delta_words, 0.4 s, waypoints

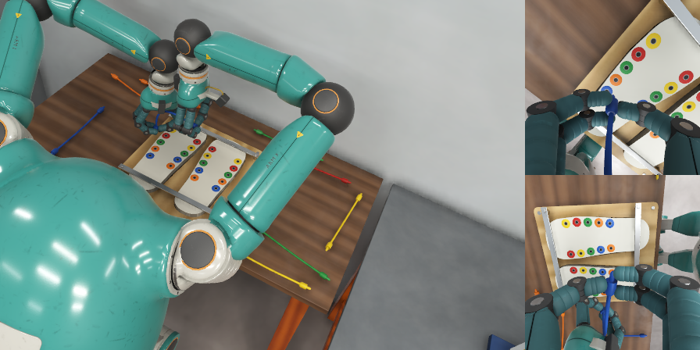R -38 766 758, 6 100 -5, -43 -1 -90, 6, tips 0 -14 129, 12 9 130, -12 9 130. L -141 869 838, -11 99 -1, 97 11 23, 1, tips 0 12 129, 12 -9 131, -12 -4 129. Base. Camera 1752, 12 76 64, 99 -15 0

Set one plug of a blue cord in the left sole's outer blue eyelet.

R left 26 down 47 near 9 tipaway 3 cw 3 tipleft 4 close 6t500505498i500496498m500494497 L left 13 down 44 near 21 tipnear 9 cw 24 tipright 4 close 1t500495498i500508496m500502500 B500500500
